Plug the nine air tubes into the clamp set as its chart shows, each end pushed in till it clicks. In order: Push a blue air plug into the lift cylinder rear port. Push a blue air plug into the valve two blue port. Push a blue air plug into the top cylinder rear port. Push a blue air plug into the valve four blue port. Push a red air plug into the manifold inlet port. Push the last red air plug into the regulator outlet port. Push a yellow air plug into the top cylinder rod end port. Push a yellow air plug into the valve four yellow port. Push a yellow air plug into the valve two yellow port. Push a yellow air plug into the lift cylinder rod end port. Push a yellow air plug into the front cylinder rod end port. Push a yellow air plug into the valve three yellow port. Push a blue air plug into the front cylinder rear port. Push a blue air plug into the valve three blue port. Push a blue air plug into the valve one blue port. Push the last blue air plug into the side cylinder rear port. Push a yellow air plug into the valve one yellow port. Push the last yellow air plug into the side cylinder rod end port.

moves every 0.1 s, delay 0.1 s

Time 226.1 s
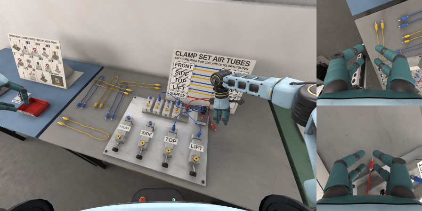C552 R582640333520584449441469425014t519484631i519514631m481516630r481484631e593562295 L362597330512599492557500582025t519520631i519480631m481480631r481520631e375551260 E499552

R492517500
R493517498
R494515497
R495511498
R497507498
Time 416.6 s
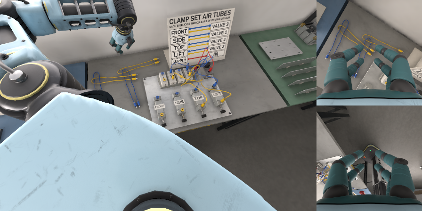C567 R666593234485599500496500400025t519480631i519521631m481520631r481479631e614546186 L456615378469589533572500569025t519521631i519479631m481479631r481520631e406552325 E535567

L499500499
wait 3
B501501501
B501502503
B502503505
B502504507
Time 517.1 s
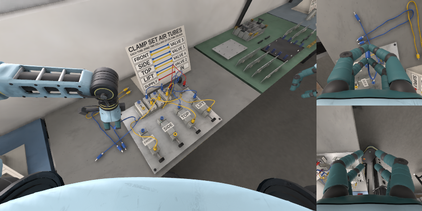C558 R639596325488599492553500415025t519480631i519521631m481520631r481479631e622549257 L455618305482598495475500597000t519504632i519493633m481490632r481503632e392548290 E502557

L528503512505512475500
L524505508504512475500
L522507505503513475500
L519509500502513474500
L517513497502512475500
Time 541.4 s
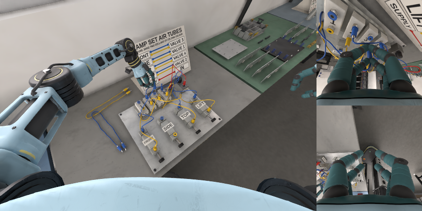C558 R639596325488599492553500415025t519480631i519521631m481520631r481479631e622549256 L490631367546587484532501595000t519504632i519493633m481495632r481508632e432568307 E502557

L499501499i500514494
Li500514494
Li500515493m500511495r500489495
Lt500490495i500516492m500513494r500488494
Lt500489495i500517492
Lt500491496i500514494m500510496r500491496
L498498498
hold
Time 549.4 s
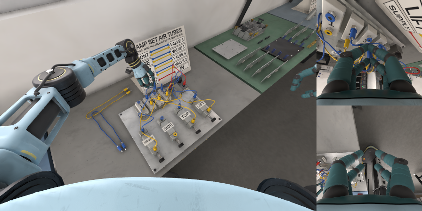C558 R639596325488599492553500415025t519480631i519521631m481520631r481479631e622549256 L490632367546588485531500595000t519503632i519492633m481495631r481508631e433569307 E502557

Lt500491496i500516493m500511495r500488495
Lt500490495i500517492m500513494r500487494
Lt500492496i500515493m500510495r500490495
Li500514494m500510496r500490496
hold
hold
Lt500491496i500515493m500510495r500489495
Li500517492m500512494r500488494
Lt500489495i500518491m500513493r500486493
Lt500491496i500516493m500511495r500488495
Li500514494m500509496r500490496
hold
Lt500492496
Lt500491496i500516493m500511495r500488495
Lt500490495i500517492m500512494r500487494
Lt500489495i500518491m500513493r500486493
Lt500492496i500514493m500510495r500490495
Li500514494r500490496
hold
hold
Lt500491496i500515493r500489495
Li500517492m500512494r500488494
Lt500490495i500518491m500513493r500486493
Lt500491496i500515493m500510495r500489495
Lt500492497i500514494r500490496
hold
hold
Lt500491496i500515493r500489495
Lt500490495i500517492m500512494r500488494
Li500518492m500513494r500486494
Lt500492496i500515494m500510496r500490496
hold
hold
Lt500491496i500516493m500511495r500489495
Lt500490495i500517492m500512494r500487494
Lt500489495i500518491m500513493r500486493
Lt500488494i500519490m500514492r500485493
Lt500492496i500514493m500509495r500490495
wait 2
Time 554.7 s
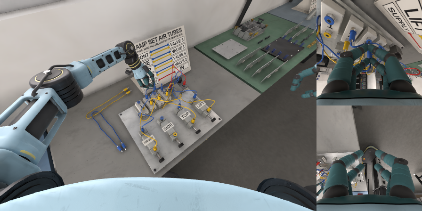C558 R639596325488599492553500415025t519480631i519521631m481520631r481479631e622549256 L489634367544589490531495595000t519503632i519492633m481495632r481508632e429570306 E502557

L498512498t500490495i500517492m500512494r500488494
L499510499i500518491m500513493r500486493
L499509499t500489494i500519490m500514493r500485493
L499508498t500492496i500515493m500509495r500490495
Lt500491496i500516493m500511495r500488495
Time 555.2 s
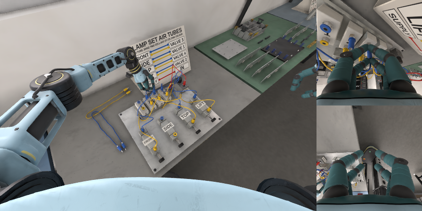C558 R639596325488599492553500415025t519480631i519521631m481520631r481479631e622549256 L489639367544589491531494595000t519503632i519492633m481495631r481508632e430572306 E502557

Lt500492496i500515493m500510495r500490495
Lr500490496
hold
Lm500509496
hold
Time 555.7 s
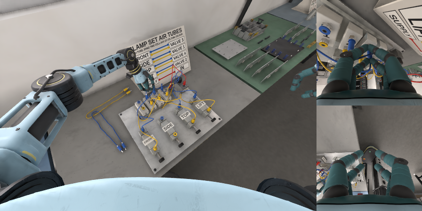C558 R639596325488599492553500415025t519480631i519521631m481520631r481479631e622549256 L489640367544589491531494595000t519503632i519492633m481495631r481509631e430572306 E502557

hold
hold
hold
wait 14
L500501498
L499505498
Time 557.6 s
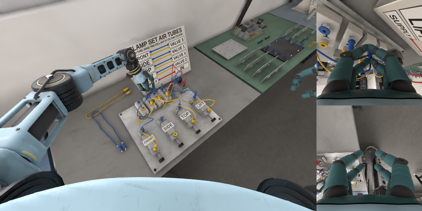C558 R639596325488599492553500415025t519480631i519521631m481520631r481479631e622549256 L489640367544589491531494595000t519503632i519492633m481495631r481509631e430572306 E502557

L499510498
L499514498m500510496
L499517498t500491496i500516493m500511495r500488495
L499516498500500501500t500490495i500517491m500512494r500487494
Lt500492496i500515493m500509496r500490496
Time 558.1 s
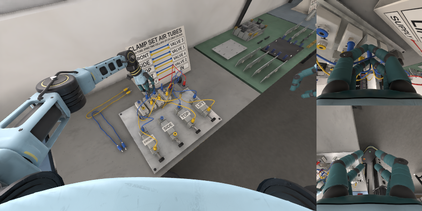C558 R639596325488599492553500415025t519480631i519521631m481520631r481479631e622549257 L489642368545589491531493595000t519503632i519492633m481495631r481509631e432573307 E502557

L498506498t500491496i500516493m500511496r500488496
L498501498i500516492m500511495r500487495
L498500499t500496497i500510494m500505497r500492497
L499500499t500506499i500499497m500495499r500501499
Lt500513499i500491498m500488500r500508500
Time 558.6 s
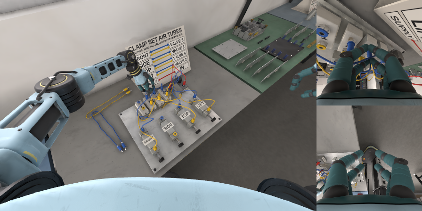C558 R639596325488599492553500415025t519480631i519521631m481520631r481479631e622549257 L489642367545589491531494595000t519505631i519492632m481494631r481508631e431573306 E502557

Lt500512500m500488500r500509500
Li500492500m500488500r500509500
Lm500495500r500504500
hold
hold
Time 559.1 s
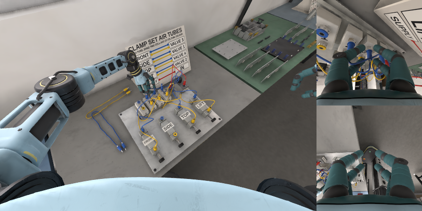C558 R639596325488599492553500415025t519480631i519521631m481520631r481479631e622549256 L489642367544589491531494595017t519517631i519483631m481482631r481518631e431573306 E502557

hold
L494487497t500502500i500498500m500499501r500501501
L490475495500499500500
L485463492501495503500i500498500m500499500r500501500
L483459489501490506500t500505500i500494500m500495500r500505500
L484465485502484510500t500510500i500490500m500491500r500509500
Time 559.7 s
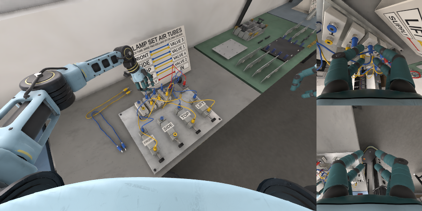C558 R639596325488599492553500415025t519480631i519521631m481520631r481479631e622549256 L486635366543590493529493596021t519519631i519481631m481481631r481519631e425570305 E502557

L486473482501479513500m500491500r500509500
L489482480500477515500
L490486478499475516500
L490488476498474516500
L490489474497473517500
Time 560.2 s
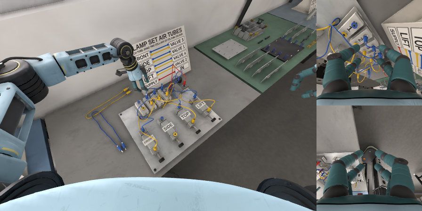C558 R639596325488599492553500415025t519480631i519521631m481520631r481479631e622549256 L481625359525597505500494600040t519528631i519472631m481472631r481528631e413560304 E502557

L489489472496473517500
L488490470495472517500
L488492468493472517500e508484503
L488493467491472516500
L487495467490472515500
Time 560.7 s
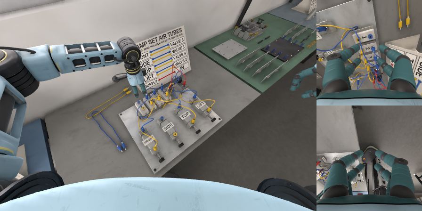C558 R639596325488599492553500415025t519480631i519521631m481520631r481479631e622549256 L475621347497600503458496591041t519528631i519472631m481472631r481528631e413551304 E502557

L487496466489472515500
L486498465488472514500
L486499465487472513500
L486500465486473512500
L486502465485473511500
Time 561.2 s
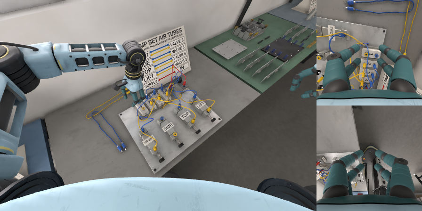C558 R639596325488599492553500415025t519480631i519521631m481520631r481479631e622549256 L470620334481597485429497571041t519528631i519472631m481472631r481528631e414550305 E502557

L486504465484472510500
L485506466483472509500
L485507467483472507500
L485509469483472506500
L485510470482472505500
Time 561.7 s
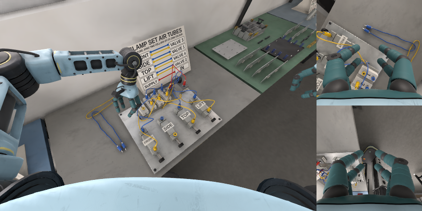C558 R639596325488599492553500415025t519480631i519521631m481520631r481479631e622549256 L464622320481588457408499539041t519528631i519472631m481472631r481528631e412553304 E502557

L485512471482472503500
L485513473482472502500
L486515475482472500500
L486516477482472499500
L487517479482472498500
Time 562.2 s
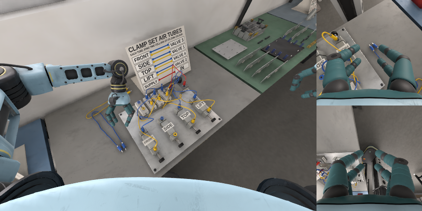C558 R639596325488599492553500415025t519480631i519521631m481520631r481479631e622549256 L458628307503572430400500496041t519528631i519472631m481472631r481528631e402561298 E502557

L487517481483472496500
L488517482483473495500
L488519484484473494500
L488521485485473493500
L488526486487476493500
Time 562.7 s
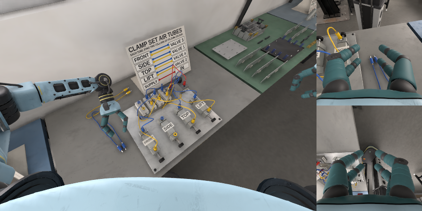C558 R639596325488599492553500415025t519480631i519521631m481520631r481479631e623549256 L454635300536552423410500457041t519528631i519472631m481472631r481528631e394568289 E502557

L489530486490480494500
L492532489494487496500
L495530493
L498520497
hold
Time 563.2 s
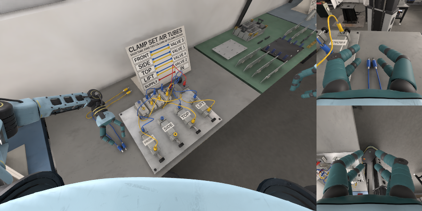C558 R639596325488599492553500415025t519480631i519521631m481520631r481479631e623549257 L452646297553542426419500441041t519528631i519472631m481472631r481528631e392574285 E502557

L500503499
L499500499500500500500
L499500498
hold
L499502499t500489500i500511500m500511500r500489500
L499505501t500491498i500513497m500512497r500487497
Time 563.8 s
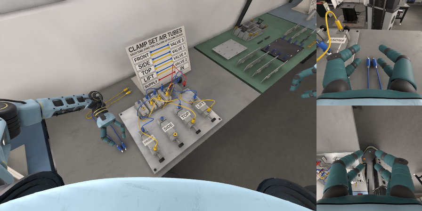C558 R639596325488599492553500415025t519480631i519521631m481520631r481479631e623549256 L452647297553542426419500441041t519528631i519472631m481472631r481528631e393576286 E502557

L499509501t500496500i500504500m500504500r500496500
L499511502t500496500i500505500m500505500r500495500
L499511501t500489497i500515495m500515495r500485495
L498511501501501500500t500496500i500503500m500503500r500497500
L498514501t500491497i500513496m500513496r500487496
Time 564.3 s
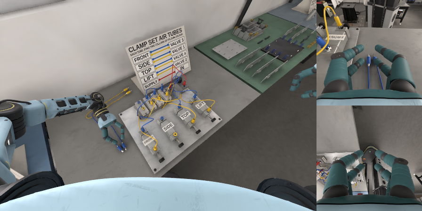C558 R639596325488599492553500415025t519480631i519521631m481520631r481479631e623549256 L452651298553542426419500441012t519515630i519487629m481487629r481513629e395578287 E502557

L499520500t500504502i500494503m500495503r500506503
L499523500i500495502m500495502r500505502
L500522499t500505502
L500516499
hold
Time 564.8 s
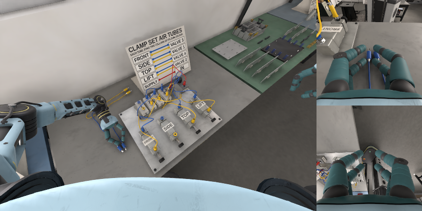C558 R639596325488599492553500415025t519480631i519521631m481520631r481479631e623549256 L451659298553542426419500442016t519517631i519485631m481485631r481515631e399583288 E502557

L500504498
L500501497
L501501495
L502501495
hold
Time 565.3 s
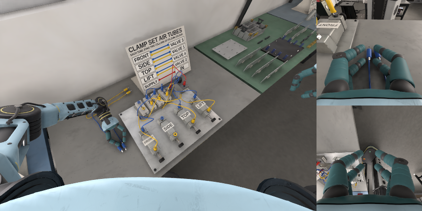C558 R639596325488599492553500415025t519480631i519521631m481520631r481479631e623549256 L452661297553542426419500442018t519517631i519483631m481483631r481516631e400584288 E502557

Lr500501501
hold
Lm500499501r500502501
hold
L500502498
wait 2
Lt500495500i500504500m500504500r500496500
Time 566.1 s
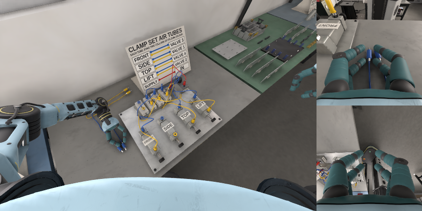C558 R639596325488599492553500415025t519480631i519521631m481520631r481479631e623549257 L452661297553542426419500442018t519517631i519483631m481484631r481516631e400584288 E502557

Lm500505500
Lt500495500i500505500r500495500
Lt500495500i500505500m500506500r500494500
Lt500495500i500505500m500506500
L499502498t500495500i500505500m500506500r500494500
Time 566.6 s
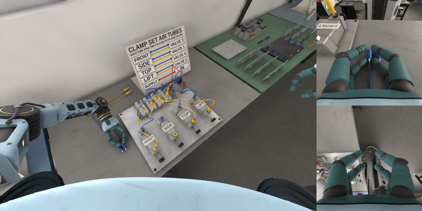C558 R639596325488599492553500415025t519480631i519521631m481520631r481479631e622549257 L452661297553542426419500442006t519511631i519489631m481487632r481514632e400584288 E502557

Lt500495500i500505500m500507499r500493499e502499503
Lt500496500i500505500m500507499r500493499
Lr500493499
Lt500494499i500506499m500506499r500493499
L500501499t500494499i500507499m500501499r500492499
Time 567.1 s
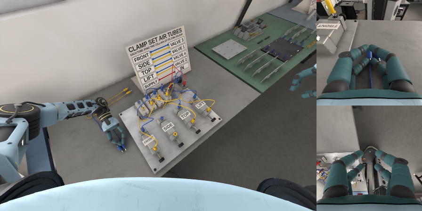C558 R639596325488599492553500415025t519480631i519521631m481520631r481479631e622549257 L452661297553542426419500442000t519506632i519493632m481492632r481510632e400583289 E502557

L500497499i500507499
L500492498r500491499
L500483498t500496498i500505498m500504499r500495498
L499477498t500492496i500511495m500511496r500491495
L499480499t500487494i500518491m500518492r500484491
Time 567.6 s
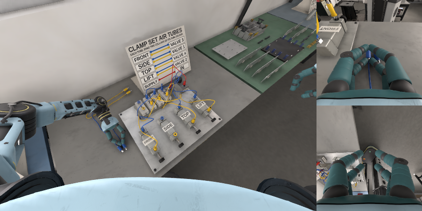C558 R639596325488599492553500415025t519480631i519521631m481520631r481479631e623549256 L452656297552543426419500442000t519505632i519493633m481490632r481508633e397580288 E502557

Lt500483491i500524486m500524488r500477487
Li500524486m500523488
hold
hold
hold
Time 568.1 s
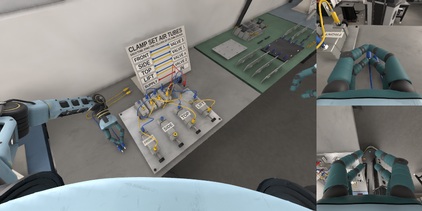C558 R639596325488599492553500415025t519480631i519521631m481520631r481479631e623549256 L452654297553543426419500442000t519504632i519493633m481492632r481508632e396578287 E502557

hold
hold
hold
hold
hold
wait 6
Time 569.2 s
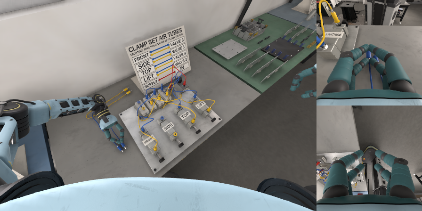C558 R639596325488599492553500415025t519480631i519521631m481520631r481479631e623549256 L452654297553542426419500442000t519504632i519493633m481492632r481508632e396579287 E502557

hold
hold
hold
hold
hold
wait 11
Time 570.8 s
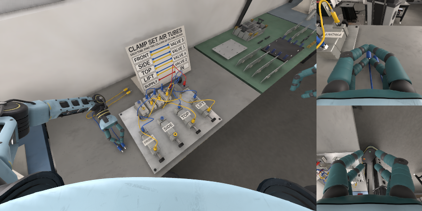C558 R639596325488599492553500415025t519480631i519521631m481520631r481479631e623549256 L452654297553542426419500442000t519504632i519493633m481492632r481508632e396579287 E502557

hold
hold
hold
hold
hold
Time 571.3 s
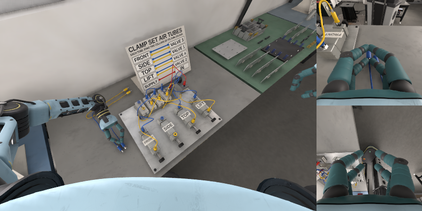C558 R639596325488599492553500415025t519480631i519521631m481520631r481479631e623549256 L452654297553542426419500442000t519504632i519493633m481492632r481508632e396579287 E502557

L499498499
L499492499
L499481499
L500463501
L501447504501501500500
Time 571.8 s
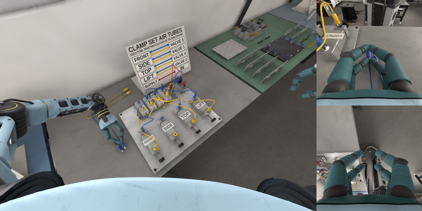C558 R639596325488599492553500415025t519480631i519521631m481520631r481479631e623549256 L452650297553543426419500442000t519504632i519493633m481492632r481508632e393576286 E502557

L504441508505504503500
L507445512510508507500
L509456515516512510500
L510466516519514511500
L510474517520515511500
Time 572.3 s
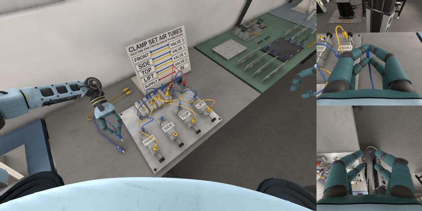C558 R639596325488599492553500415025t519480631i519521631m481520631r481479631e623549257 L455629301542556429414500450000t519504632i519493633m481492632r481508632e390564287 E502557

L511478519521515511500
L511480521522515510500
L511482523523515508500
L512485525523515507500
L512487526523515506500
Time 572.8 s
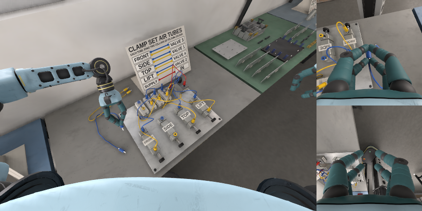C558 R639596325488599492553500415025t519480631i519521631m481520631r481479631e623549256 L459621310518581444405500470000t519504632i519493633m481492632r481507632e394556292 E502557

L512490527523515506500
L511491528524515505500e514483511
L511493529525515504500e514484510
L510495529525515502500
L509498528525515501500
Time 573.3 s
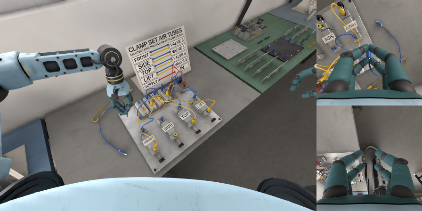C558 R639596325488599492553500415025t519480631i519521631m481520631r481479631e623549256 L463618322503595469401500489000t519504632i519493633m481492632r481507632e399550296 E502557

L509499527525515500500
L508501526525515499500
L507502524524515498500
L505504522524515497500
L504506520524515496500
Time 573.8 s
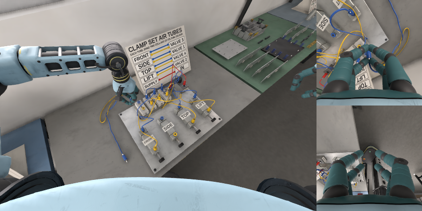C558 R639596325488599492553500415025t519480631i519521631m481520631r481479631e622549256 L468618335501600506401500513000t519504632i519493633m481492632r481507632e400547297 E502557

L503508518525515495500
L503511517523514494500
L502518514519512494500t500488494i500519490m500517492r500484492
L502525512513508495500t500492496i500513494m500510495r500490495e497512498
L501528507
